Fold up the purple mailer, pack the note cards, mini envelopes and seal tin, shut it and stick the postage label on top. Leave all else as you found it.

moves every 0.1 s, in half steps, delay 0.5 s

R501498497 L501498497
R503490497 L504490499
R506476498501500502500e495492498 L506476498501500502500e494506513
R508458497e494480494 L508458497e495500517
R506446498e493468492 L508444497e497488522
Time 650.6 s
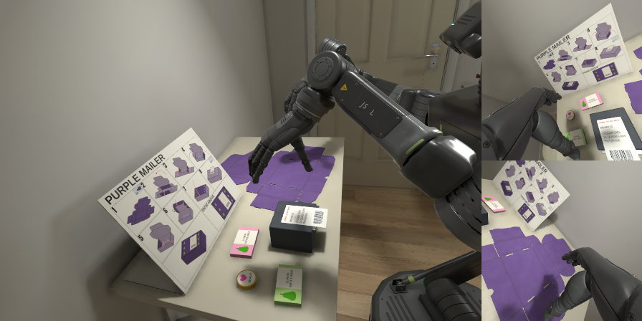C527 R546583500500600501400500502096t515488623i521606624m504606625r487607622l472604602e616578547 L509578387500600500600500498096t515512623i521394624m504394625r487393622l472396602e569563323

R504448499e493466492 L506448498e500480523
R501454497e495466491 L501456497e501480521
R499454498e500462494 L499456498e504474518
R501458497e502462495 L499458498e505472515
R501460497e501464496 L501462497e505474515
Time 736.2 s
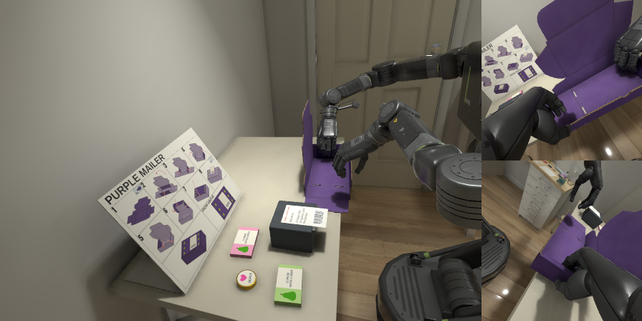C527 R573634507500600500467500405005t515540623i521559625m505560625r488563621l472560609e648575563 L568617441505598517595501467025t515473625i521433625m504433625r488432622l472430609e582574345

hold
Rt500509497i500492498
Rt500503499i500497499m500499499
Rt500499500i500501500m500501500r500501500l500501500
Rt500499500m500502500r500502500l500502500
Rt500498500i500502500m500502500r500503500l500503500
Rt500498500i500502500m500502500r500503500l500503500
Rt500492500i500506500m500505500r500506500l500507500
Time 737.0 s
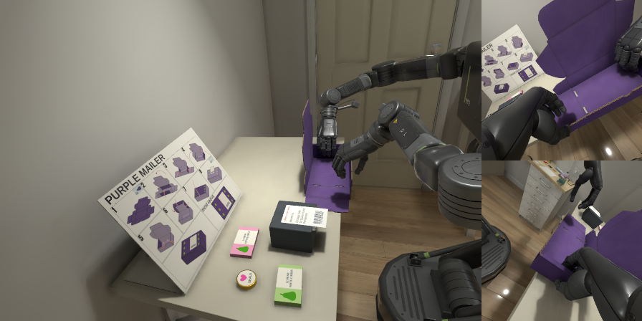C527 R573634507500600500468500405008t515538623i521560625m505561625r488564621l472561609e648575563 L568617441505598517595501468025t515473625i521433625m504433625r488432622l472430609e582574345

Rt500488501i500510500m500508500r500508501l500509500
Rt500489501i500507500r500506501l500508500
Rr500502501
Rt500496500m499501500r500498500
hold
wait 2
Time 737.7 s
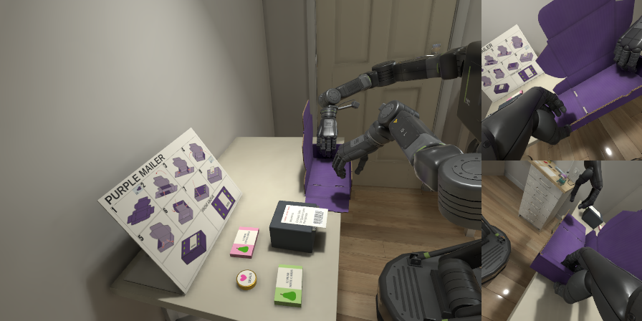C527 R573634507500600500468500405024t515529624i521569625m505568625r488572621l473570609e648575563 L568617441505598517595501468025t515473625i521433625m504433625r488432622l472430609e582574345

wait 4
R502492499t500498500i500502500m500502500r500502500l500502500
R508464497
R511434494
R511422483501502504500
R507432468502502506500
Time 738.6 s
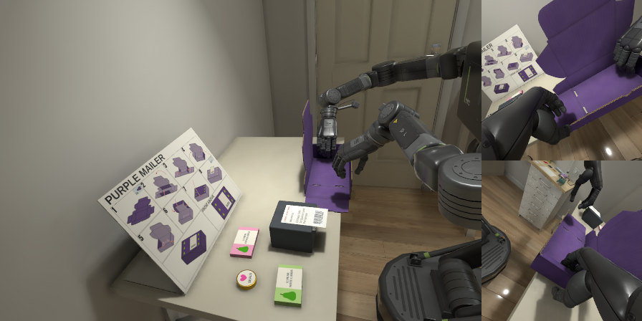C527 R573634507500600500468500405032t515523624i521570625m504570625r488571621l473572609e648575563 L568617441505598517595501468025t515473625i521433625m504433625r488432622l472430609e582574345

R498458437505504513500e483476493
R490488414507506519500e471484485
R491526429505504515500e472502482
R496554459503502509500
R501578485
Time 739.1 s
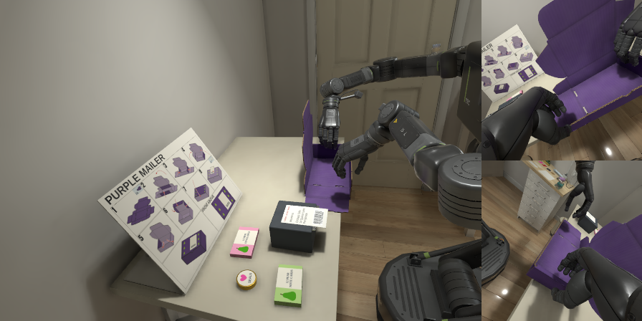C527 R575622505499600501467500406036t515522624i521572625m504572625r488573621l473574609e649571564 L568617441505598517595501468025t515473625i521433625m504433625r488432622l472430609e582574345

R503580497
R503552501
hold
hold
hold
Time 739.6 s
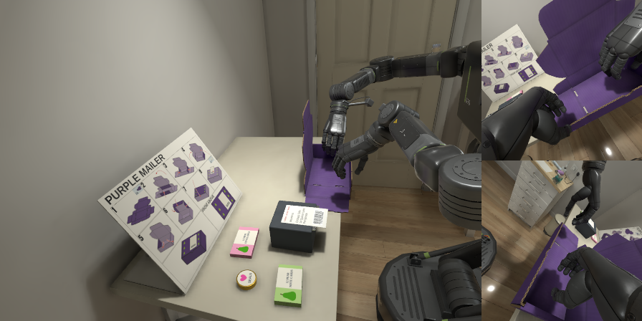C527 R573628490488599505464500407036t515522624i521572625m504572625r488573621l473574609e643571561 L568617441505598517595501468025t515473625i521433625m504433625r488432622l472430609e582574345

hold
R501498502
R501498504
hold
hold
hold
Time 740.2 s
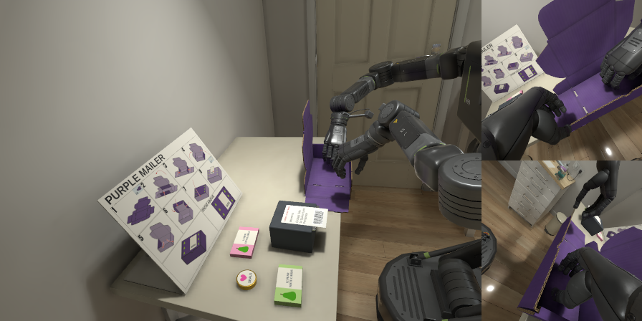C527 R573635490488599505464500407036t515522624i521572625m504572625r488573621l473574609e644575560 L568617441505598517595501468025t515473625i521433625m504433625r488432622l472430609e582574345

R503510501
R503522501 L502504499
R503528501 L503530501
R503528503 L501556502
R503528503 L491560505499504498500
R504528505t500500501i500502502 L479546512499510498500
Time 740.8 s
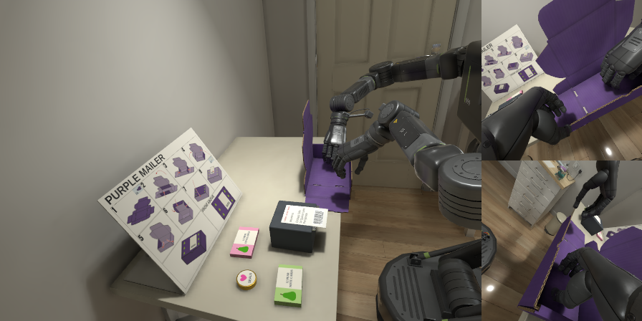C527 R573635490487599505464500407036t515522624i521572625m504572625r488573621l473574609e644575560 L568617441505598517595501468025t515473625i521433625m504433625r488432622l472430609e582574345

R504528505t501503500i500502501 L465522521502520499500
Rt501507499i500499500m500499500 L458506532506530498500
Rt501510499i500498500m500498500 L462496541509540495500
Rt501509499i500498500 L471496549512546491500
L483498553514546491500e483488519
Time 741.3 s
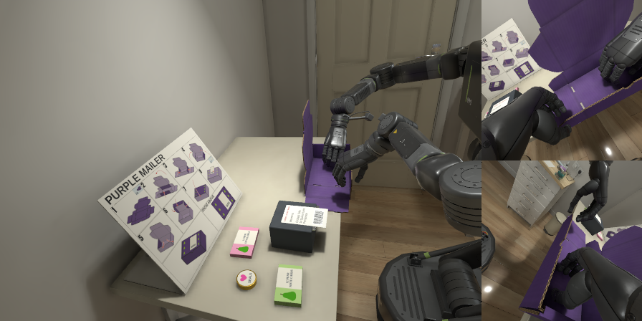C527 R573637490486599504464499407036t515521624i521570624m504572625r488573621l473574609e644577560 L567627441506598516594500466025t515473625i521433625m504433625r488432622l472430609e583579346

Rt501507499i500498500e500504500 L494498555515542488500
Rt501505499i500499500m500501500 L509498554513534489500t502498499
Rt501504500i500500501 L520498548511524490500
Rt501503500 L526500537508512493500t502498499
Rt501505500i500499501 L527500528505504496500
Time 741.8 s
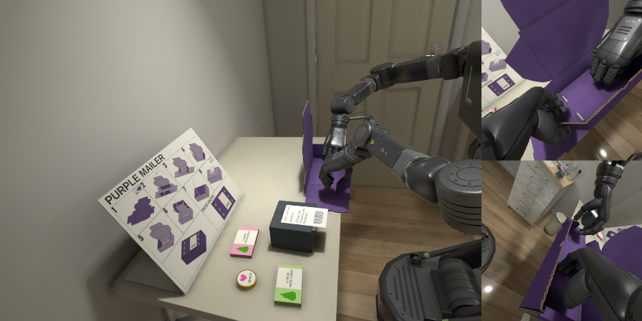C527 R573637490486599504464499407034t514521624i521570624m504570625r488573621l473574609e644577560 L560629451516597519578499438026t514475625i521433625m504433625r488432622l472430609e581577348

L519500517t502497500
Lt502493499i500503500m500501500
Lt502489498i500505499m500503499
Rt501503500i500501500 Lt501503501i500500501m500500501
Lt500507502i500498501m500499501
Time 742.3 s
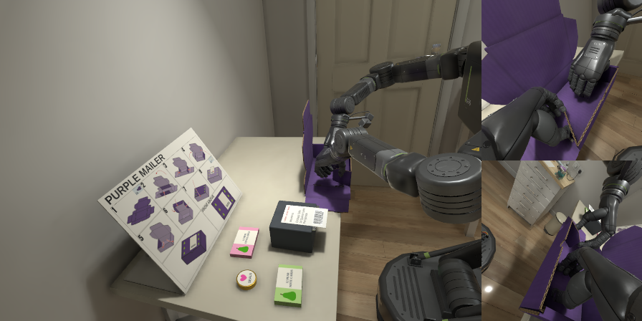C527 R573637490487599504464499407035t514521624i521570625m504571625r488573621l473574609e644576560 L564629462529593523562501421025t514473624i521433625m504433625r488432622l472430609e578579355

Rt501502500 Lt500511503
Rt501503500 L496502501t500508502i500499500m500499500
Rt501505500i500499501 L496504501t500506501
Rt501507499m500499500 Lt501504500
Ri500498500
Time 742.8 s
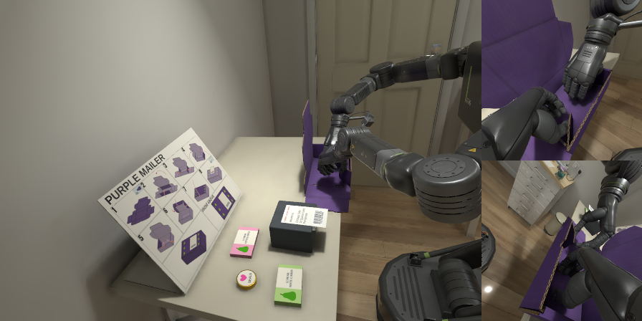C527 R573637490487599504464499407035t514521624i521570625m504571625r488573621l473574609e644576560 L566629464529593524562501421017t515467623i521435625m504434625r488432622l472430609e578579355

Rt501506499i500499500 L499500503t501501500
Rt501503500i500500501m500501500 Lt501501500
Rt501501500 L488498491498498501500t501500500
Ri500501501 L471498472495494504500t501499499
L460496453491484510500t501499499
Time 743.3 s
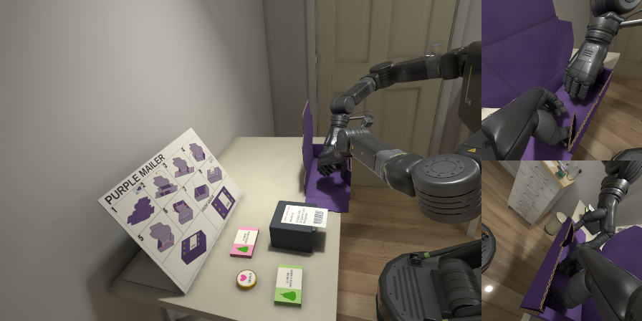C527 R573637490487599504464499407034t514522624i521570625m504571625r488573621l473574609e644576560 L565629464529593524562501421028t514476625i521433626m504433626r488432622l472430609e578579355

Rt501501500 L470490447489472510500
Rt501502500 L483470453491468510500t500498500
Rt501503500i500501500 L493436475496480506500
Rt501504500i500500501 L480432480498484501500e501462485
L453466464501476497500
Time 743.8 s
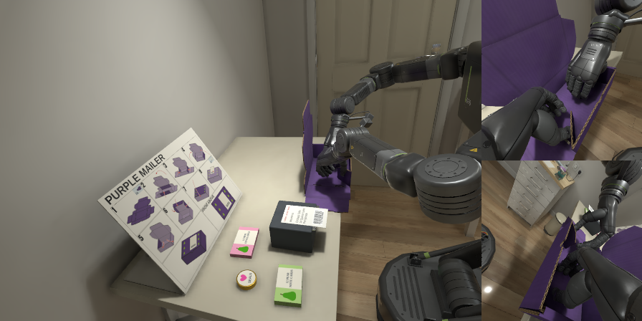C527 R573637490486599504464499407033t514522624i521570625m504571625r488573621l473574609e644576560 L562629460526594522564500423027t515475624i521433626m504433626r488432622l472430609e579578352

Rt501505500i500499501m500499500 L428506441504464494500
Rt501504500 L416528426509456495500
Rt501503500 L411538436509460497500
Rt501502500i500501500m500501500 L414548467506470498500
Rt501501500 L433546509502484499500
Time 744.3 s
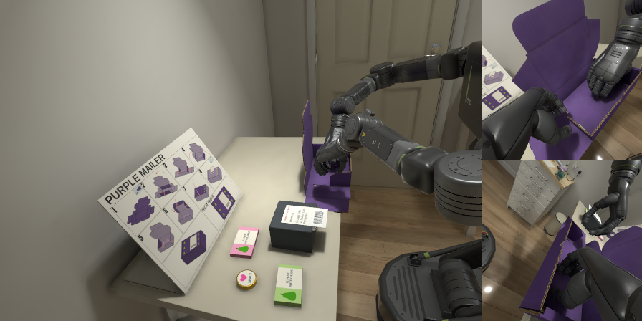C527 R573637490486599504464499407033t514523624i521570624m504572625r488573621l473574609e644576560 L556618450517596522579500439025t515473624i521433626m504433626r488432622l472430609e581571345

L468534546
L498518565500498500500e473516548
Rt501503500i500500501 L521508565e476512545
Rt501505500i500499501m500499500 L536500547498492501500
L551498522498482501500
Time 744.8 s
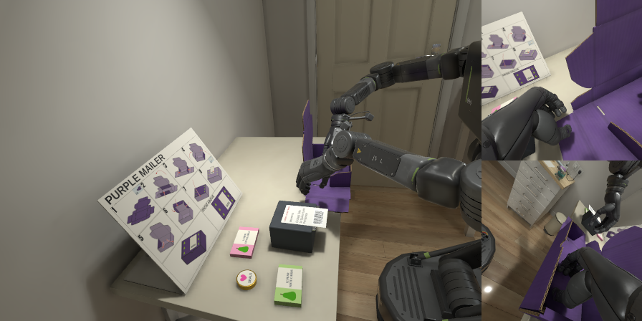C527 R573637490486599504464499407033t514522624i520569625m504571625r488573621l473574609e644576560 L537625437512594532594500465025t515473624i521433626m504433626r488432622l472430609e585574340

L558498507500472500500
Rt501503500i500500501 L561500510501464502500
Rt501502500 L558502526502468510500i500502499
Rt501502500m500501500 L548504540501486521500i500503499
Rt501501500i500502500 L537506550503504531500e493532541
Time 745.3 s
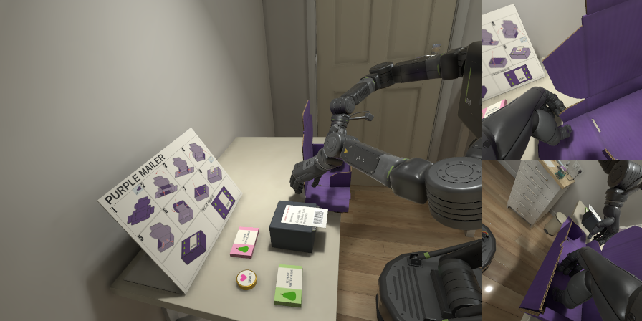C527 R573637490487599504464499407033t514523624i521570624m504571625r488573621l473574609e644576560 L538630450510594533596500471025t515473624i521433626m504433626r488432622l472430609e580579351

L518508557505516537500i500503499e496528536
Rt501500500 L503508556504518535500e499526532
Rt501501500 L488506549503514520500i500502500e496516531
Rt501503500i500499501m500499500 L481504537502508510500e494506524
Rt501505500 L488502519
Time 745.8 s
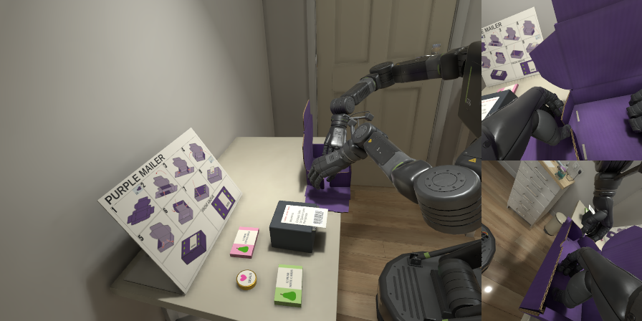C527 R573637490486599504464499407033t514523624i521570625m504571625r488573621l473574609e644576560 L551630454495594535599508493026t515473624i521432625m504433626r488432622l472430609e579586356

Rt501506500i500498501 Li500499500
L496500501i500499500
Rt501504499i501500500 Li500498500m500498500
Rt501502500
Rt501501500m500501500
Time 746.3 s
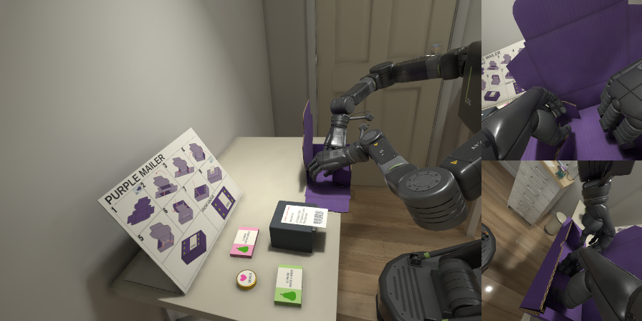C527 R573637490487599504464499407033t514523624i520570624m504571625r488573621l473574609e644576560 L550631467477589539593531482023t515473624i521435625m504434625r488432622l472430609e578591365

Ri500500501 L501500491499498496500m500497501
L511498466497492486500m500496501
Rt501502500 L512494445497484475500
L498490437495478463500m500501500
Rt501502500 L486476443497480461500
Rt501501500 L486444456497490475500e497448467
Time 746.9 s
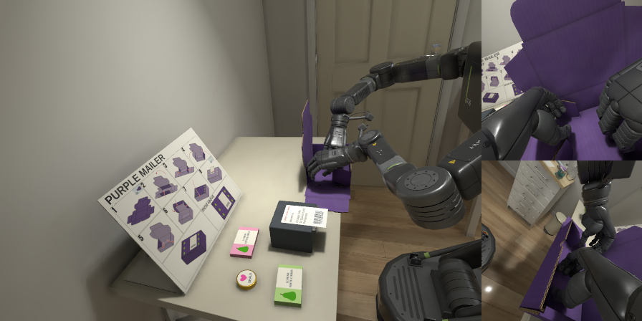C527 R573637490486599504464499407033t514523624i521571624m504572625r488573621l473574609e644576560 L551631467478589539594531483024t515473624i521433625m504434625r488432622l472430609e578591364

L495430463497506492500
L502448463494530506500
L507480459490548514500
L507502455490560519500
Rt501502500 L507510455490566520500
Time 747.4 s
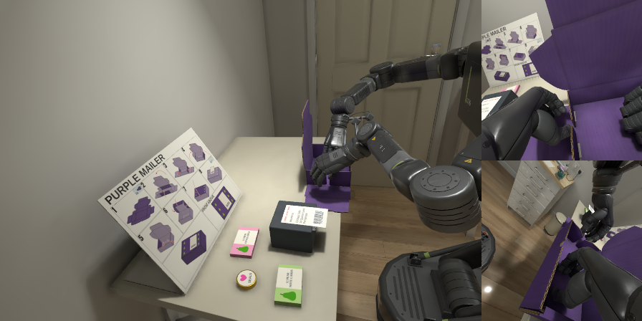C527 R573637490486599504464499407033t514523624i521570624m504572625r488573621l473574609e644576560 L551625452496594535600506496025t515473624i521433625m504433625r488432622l472430609e579583355

L509514454493570522500
L510514456497568522500
L507512461500558519500
L507510466502550518500e532464465
L504510471504544516500
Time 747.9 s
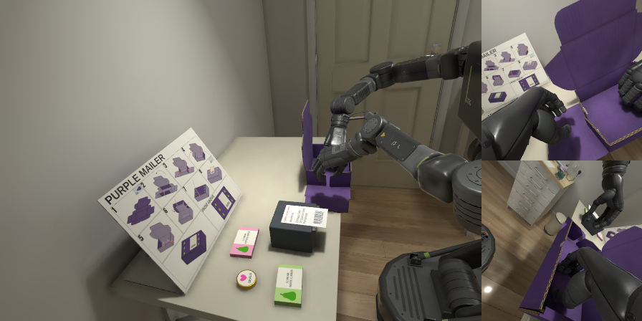C527 R573637490486599504464499407033t514522624i521570624m504572625r488573621l473574609e644576560 L553619442498596529591514461025t515473624i521433625m504433625r488432622l472430609e585576342

L503508473505538513500
L503508478505534509500
L501506478503532509500
L503508480506532511500
L505512479510534511500e516526492
